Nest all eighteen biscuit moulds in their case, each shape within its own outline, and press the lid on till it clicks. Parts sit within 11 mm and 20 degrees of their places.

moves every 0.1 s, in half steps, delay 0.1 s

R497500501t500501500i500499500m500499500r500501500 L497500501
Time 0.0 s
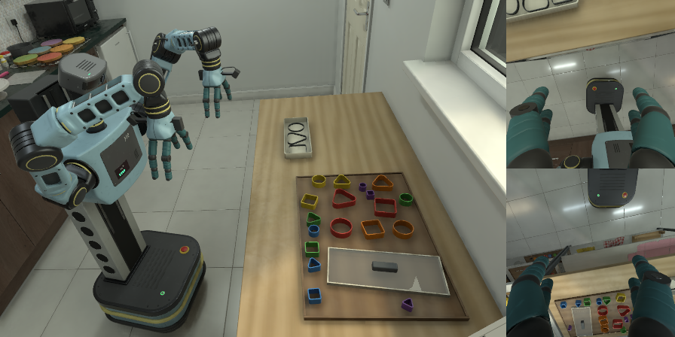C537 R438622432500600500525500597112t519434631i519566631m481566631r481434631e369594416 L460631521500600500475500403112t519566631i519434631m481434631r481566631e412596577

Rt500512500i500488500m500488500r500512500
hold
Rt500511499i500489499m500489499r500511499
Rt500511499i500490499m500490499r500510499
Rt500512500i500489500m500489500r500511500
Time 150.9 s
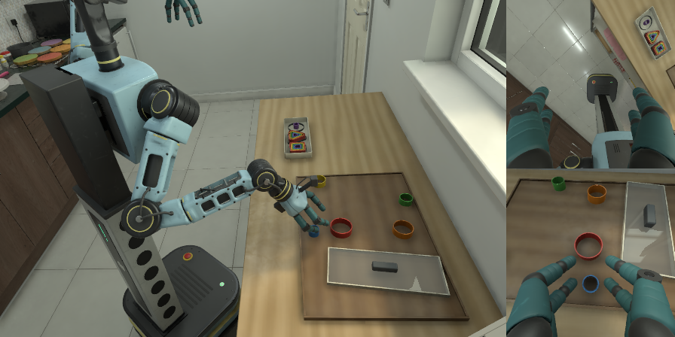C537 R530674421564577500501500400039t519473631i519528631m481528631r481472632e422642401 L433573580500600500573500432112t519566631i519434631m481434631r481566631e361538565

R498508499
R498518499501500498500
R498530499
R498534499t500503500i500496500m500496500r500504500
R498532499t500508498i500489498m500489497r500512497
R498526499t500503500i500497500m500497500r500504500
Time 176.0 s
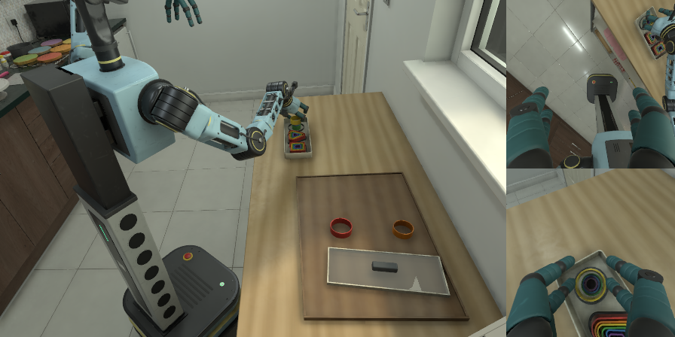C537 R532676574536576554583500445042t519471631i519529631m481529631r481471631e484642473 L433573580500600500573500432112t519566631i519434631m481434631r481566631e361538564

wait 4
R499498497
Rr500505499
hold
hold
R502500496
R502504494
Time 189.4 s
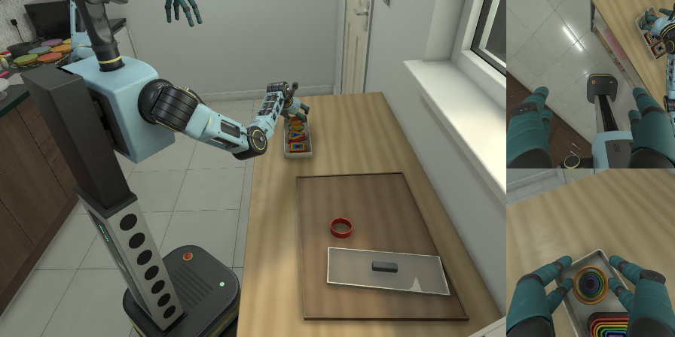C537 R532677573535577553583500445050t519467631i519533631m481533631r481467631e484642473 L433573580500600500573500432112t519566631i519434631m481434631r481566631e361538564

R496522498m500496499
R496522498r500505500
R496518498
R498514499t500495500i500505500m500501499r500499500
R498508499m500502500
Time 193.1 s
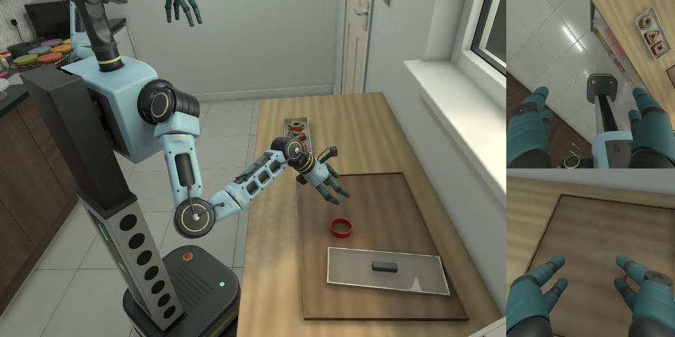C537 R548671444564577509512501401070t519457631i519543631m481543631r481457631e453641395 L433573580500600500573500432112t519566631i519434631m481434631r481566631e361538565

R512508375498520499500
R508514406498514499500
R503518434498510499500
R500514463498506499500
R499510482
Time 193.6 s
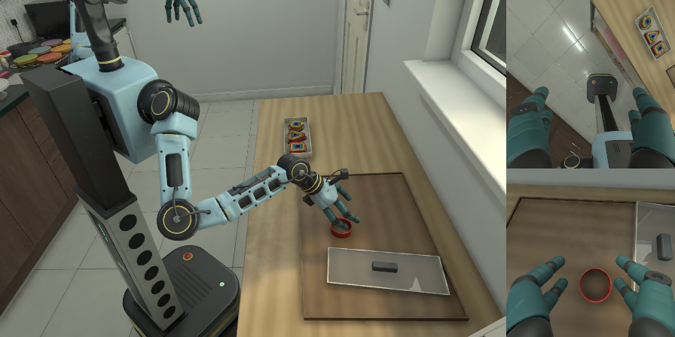C537 R550673423564577502502501400070t519457631i519543631m481543631r481457631e445639392 L433573580500600500573500432112t519566631i519434631m481434631r481566631e361538565

hold
hold
hold
hold
R496508498
R496518498
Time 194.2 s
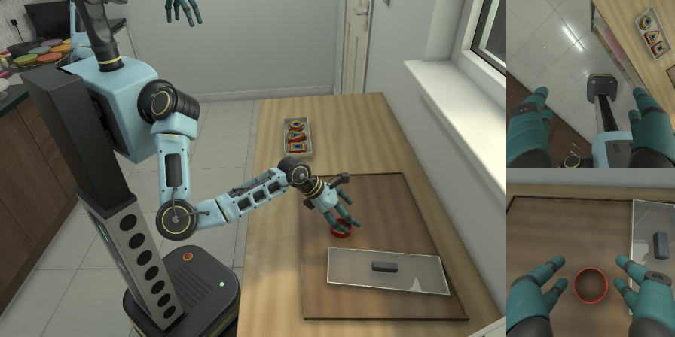C537 R550674422564577501501500400070t519457631i519543631m481543631r481457631e444639392 L433573580500600500573500432112t519566631i519434631m481434631r481566631e361538565

R496528498
R498532499t500504500i500497500m500496500r500503500
R497530501t500509499i500487499m500486499r500513499
R497526501t500503500i500497500m500497500r500503500
Rt500511499i500483498m500484498r500517498e498500499
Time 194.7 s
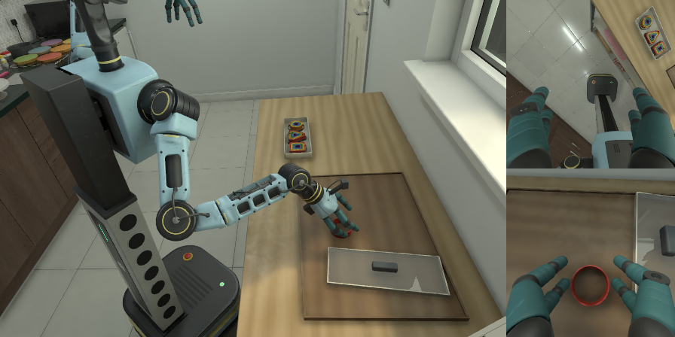C537 R550680422564577501501500400056t519463631i519536631m481536631r481463631e443640394 L433573580500600500573500432112t519566631i519434631m481434631r481566631e361538565

Rt500498500i500504500m500504500r500497500
R496504498i500505500
Rt500497501i500506501m500501501r500499500
Rm500499501
R498500499t500501500i500499500m500498500
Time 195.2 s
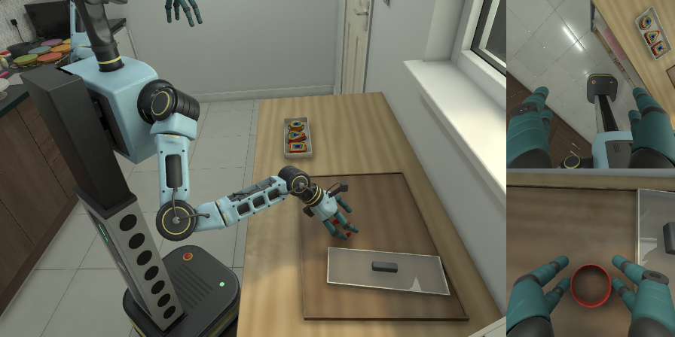C537 R550682422564577501501500400059t519463631i519537631m481539631r481462631e443640394 L433573580500600500573500432112t519566631i519434631m481434631r481566631e361538565

Rm500498500r500501500
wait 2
Rr500502500
hold
Rm500498500
R498492499r500502500
R498476499
R498458506m500498500r500503500
R495438524498498499500
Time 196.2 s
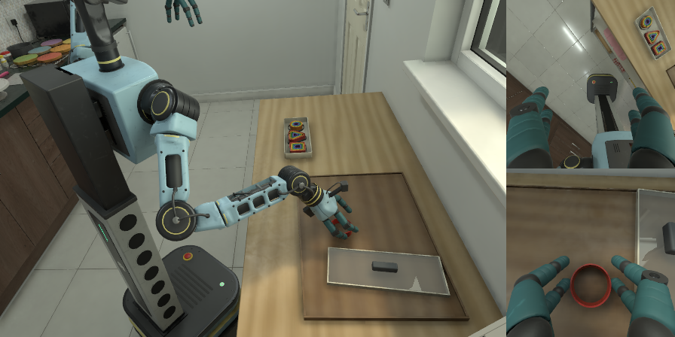C537 R550680422564577501501500400057t519463631i519536631m481537631r481462631e444640393 L433573580500600500573500432112t519566631i519434631m481434631r481566631e361538565

R492430553498496499500e524494495
R489440597500490500500m500497500e540500501
R484458634500486500500e556508512
R481476658502482501500r500503500e566516523
R478488670502478501500e576518531
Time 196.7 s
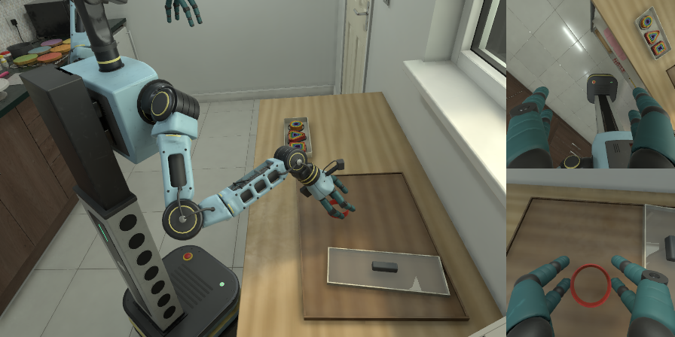C537 R549670437564577503506500400057t519463631i519536631m481537631r481463631e451640394 L433573580500600500573500432112t519566631i519434631m481434631r481566631e361538565

R479494675502476501500e585520541
R478496677500474500500e590520549
R478496677500472500500m500497500e594518562
R478496677501470498500e591518574
R478498677502470501500e586520587
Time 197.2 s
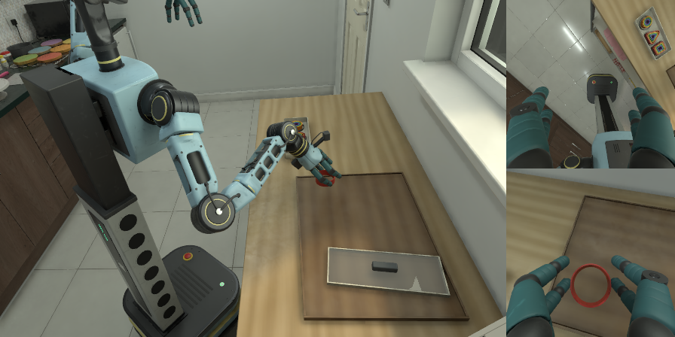C537 R545669471563577513521499402057t519463631i519536631m481537631r481463631e469644405 L433573580500600500573500432112t519566631i519434631m481434631r481566631e361538565

R478498677502470501500m500496500e576524600
R477498679502470501500e566524613
R477496679503468499500r500504500
R476496680503468499500
R476496680503468499500
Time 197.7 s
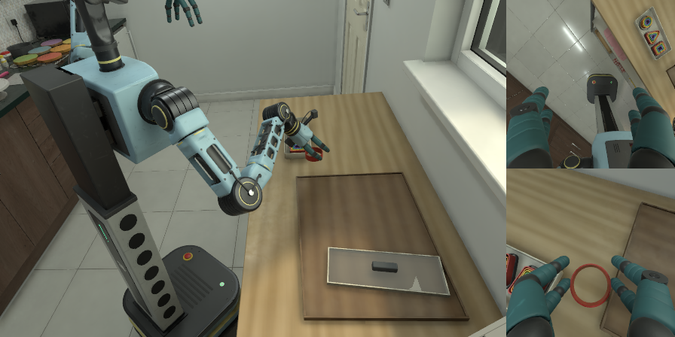C537 R541669506559577524539499408057t519463631i519536631m481537631r481463631e481649427 L433573580500600500573500432112t519566631i519434631m481434631r481566631e361538565

R476496682502470501500m500496499
R476496682502470501500e521494640
R476496682503472499500e516484640
R475496678503474499500r500504499
R476500671503476499500
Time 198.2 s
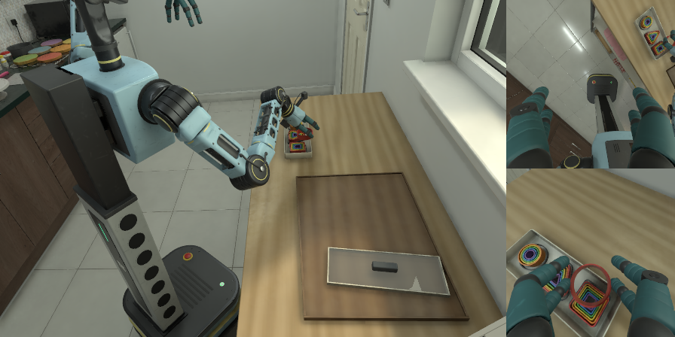C537 R537669541553577535555499417057t519463631i519536631m481537631r481463631e485648454 L433573580500600500573500432112t519566631i519434631m481434631r481566631e361538564

R477504659503478499500
R479514638503482499500m500496500
R481522611502486501500
R487532575502490501500
R492534542r500504500
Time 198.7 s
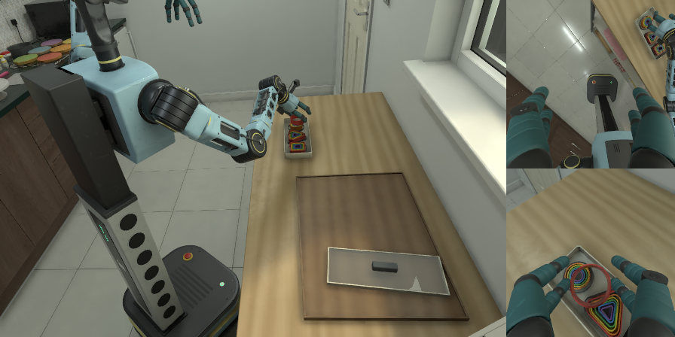C537 R533672569549577541565499424057t519463631i519536631m481537631r481463631e483642475 L433573581500600500573500432112t519566631i519434631m481434631r481566631e361538564

R494528519
hold
R497508501r500505500
hold
hold
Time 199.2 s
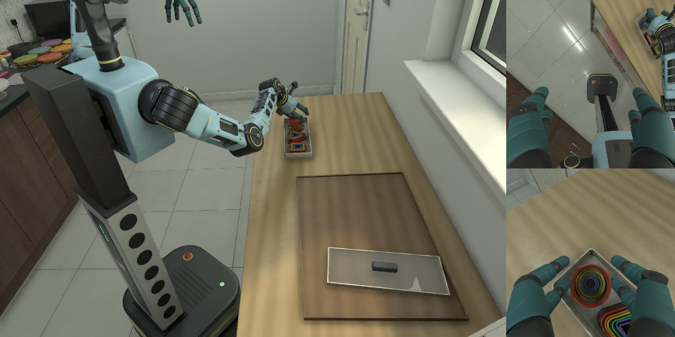C537 R532676573548577542566499425057t519463631i519536631m481537631r481463631e482641477 L433573580500600500573500432112t519566631i519434631m481434631r481566631e361538564

hold
R498500499m500495500
R500502500502500501500
R500508500
R501512498
R499518497m500495500
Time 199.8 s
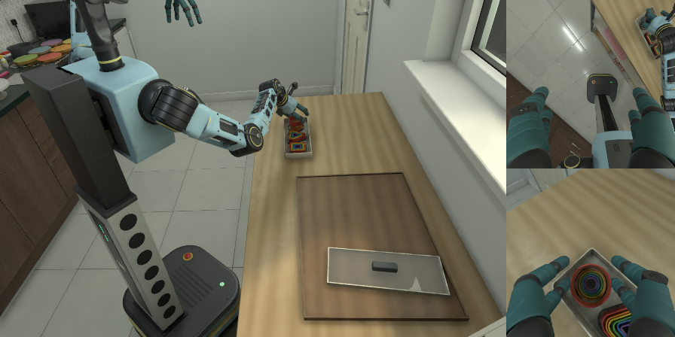C537 R532677573548577543566500425057t519463631i519536631m481537631r481463631e482642477 L433573580500600500573500432112t519566631i519434631m481434631r481566631e361538564

R499520497
R497522497r500505500
R499522497
R499518497m500495500
R499514497t500495500i500505500m500500501r500499500
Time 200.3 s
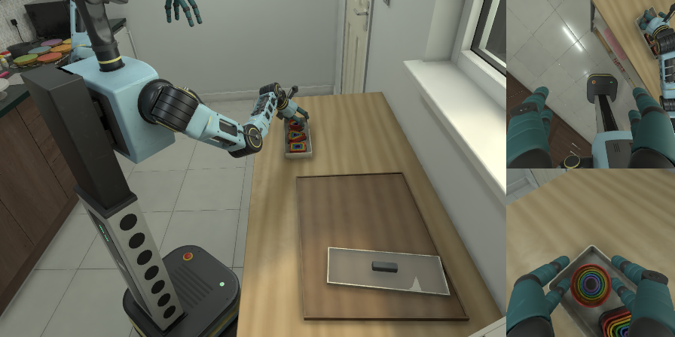C537 R532681573548577543566500425057t519463631i519536631m481537631r481463631e481642477 L433573580500600500573500432112t519566631i519434631m481434631r481566631e361538564

R498508499m500501500
Rm500502500r500498500
Rm500502500r500498501
R499500497m500502500r500497500
Rm500503500r500497500
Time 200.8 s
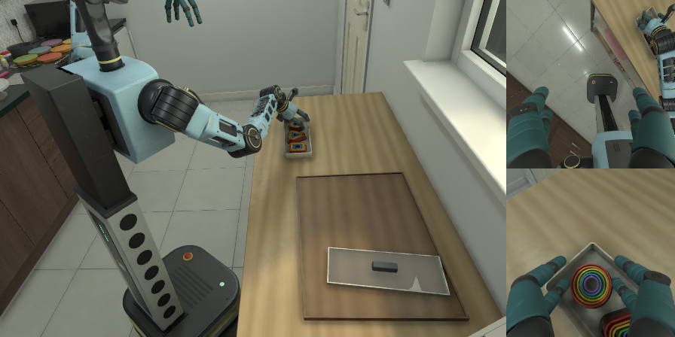C537 R532683573548577543566500425066t519459631i519541631m481540632r481460631e480642477 L433573580500600500573500432112t519566631i519434631m481434631r481566631e361538564

hold
hold
R499480497
R500462496e514492497
R502436484
R504424463499502502500
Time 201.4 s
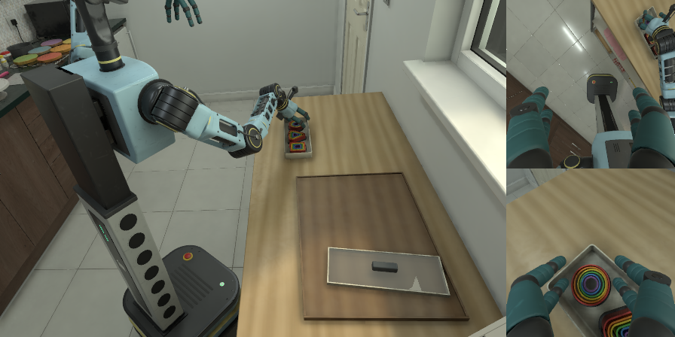C537 R532678572548577543566500425066t519459631i519541631m481541632r481459631e482642476 L433573581500600500573500432112t519566631i519434631m481434631r481566631e361538564

R513430421496508505500
R520448381493512508500t500506500i500494500m500495500r500506500
R527470349492516510500t500512500i500488500m500489500r500512500
R528486334491520511500t500512500i500488500m500489500e518522391
R529494326490522513500t500507500i500490500m500489500r500511500e515516388
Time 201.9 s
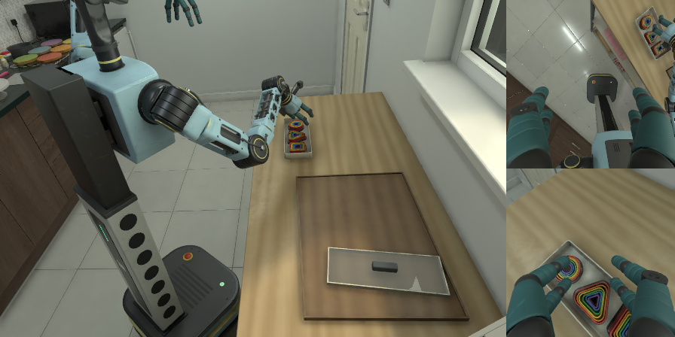C537 R536669551547580537561501420047t519469631i519532631m481534632r481467631e486646461 L433573580500600500573500432112t519566631i519434631m481434631r481566631e361538564

R530496324488524514500t500505500i500495500m500494499r500505500e513508389
R531498323487524516500t500501500m500498499e509504393
R531498323486526518500t500509498i500488497m500488497r500512497e505498396
R531498323488528519500t500501500i500498500m500499500r500502500e500494399
R530496324488528519500t500507499i500489497m500488498r500512497e497488402
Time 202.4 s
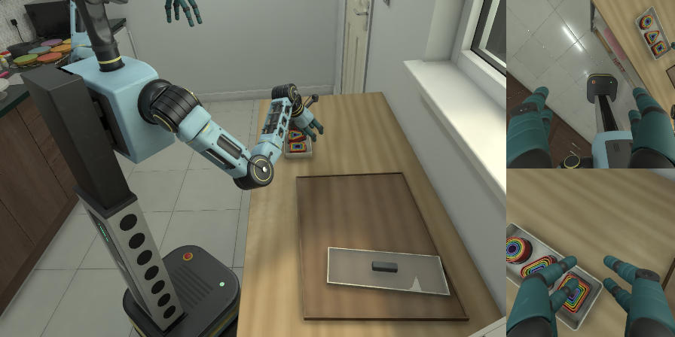C537 R542669517543587524547501412029t519476630i519522630m481523630r481478630e487647439 L433573580500600500573500432112t519566631i519434631m481434631r481566631e361538565

R531496323490530520500t500498501i500504501m500503501r500496501
R533496323489530521500
R533498323489530521500
R533496323491530522500t500498500
R531498323491530522500
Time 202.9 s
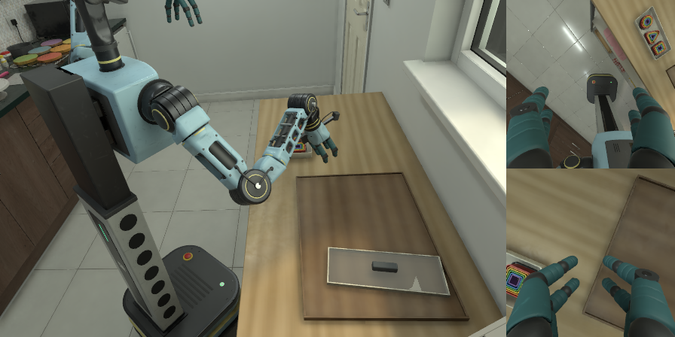C537 R549669483534593511529501404035t519475631i519525631m481525631r481475631e485645422 L433573580500600500573500432112t519566631i519434631m481434631r481566631e361538565

R531496323494530521500
R531496323494530521500e487476443
R531496323494530521500
R531496323495528522500
R530498320495528522500
